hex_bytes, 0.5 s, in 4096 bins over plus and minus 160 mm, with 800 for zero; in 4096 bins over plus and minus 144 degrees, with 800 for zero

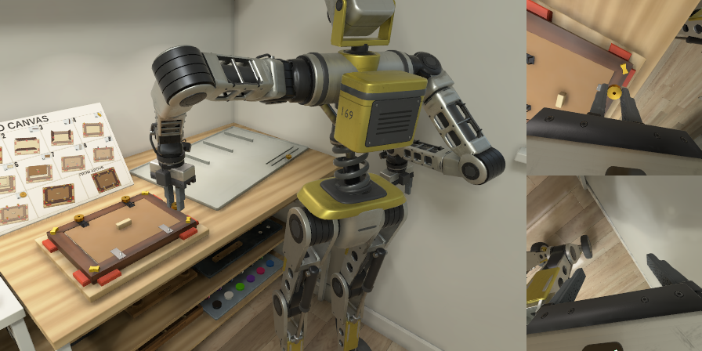R 499 652 1121, 19 98 6, 86 -20 47, 110. L -216 524 828, 0 100 0, 88 0 -47, 23. Base. Camera 637, 2 46 89, 100 -4 0

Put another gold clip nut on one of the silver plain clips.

80080080080080080000060481E87C8017FD72DFFF800800800
